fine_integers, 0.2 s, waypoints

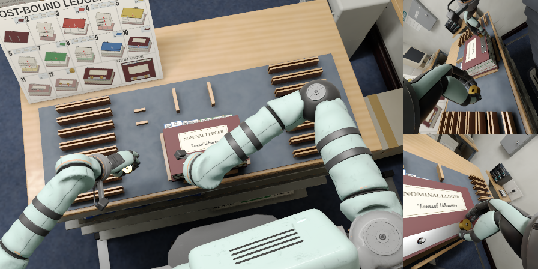R 327 -38 100, -1 0 -100, 58 -82 0, 31, tips 13 18 105, 20 61 106, 5 61 105. L 343 216 124, 0 0 -100, -50 87 0, 17, tips 13 -24 104, 20 -52 105, 5 -54 105. Base. Camera 57 90 1132, 32 -8 -95, -21 -98 1
32727,-3837,10003,-29931,-9492,129,3078,1294,1777,10461,2031,6147,10580,543,6083,10498,34337,21584,12428,-8091,30338,-23,1670,1275,-2355,10433,1957,-5200,10492,515,-5370,10502,0,0,0

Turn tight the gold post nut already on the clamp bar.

32733,-3927,9944,-28355,-13551,-2,3073,1279,1757,10459,2082,6152,10578,545,6086,10495,34339,21549,12446,-8091,30333,-1,179,1272,-3396,10170,1970,-4850,10377,518,-4803,10267,3,-2,0
